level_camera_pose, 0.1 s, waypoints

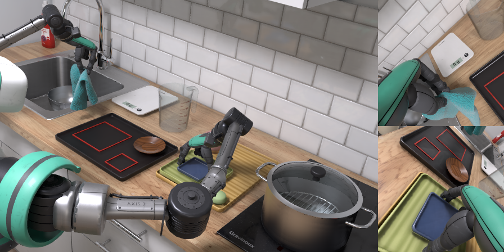R 87 749 1102, 0 100 0, -79 0 62, 96, tips 15 -12 123, 24 106 124, 6 106 125, -10 40 66, -21 39 60. L -299 594 1418, 0 100 0, -72 0 -70, 2, tips 9 -34 124, 23 -49 125, 5 -54 125, -10 -43 56, -22 -42 51. Base. Camera 779, 4 48 88, 100 -8 0
R522687526500600500421500562096t500500500i500500500m500500500r500500500l500500500 L425649605500600500428500430002t500500500i500500500m500500500r500500500l500500500 B500500500

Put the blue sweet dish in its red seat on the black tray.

R522687526499600500422500562086t500513501i500489501m500492500r500501499 L425649605500600500428500430000t508476492i497509496m500512494l501501501
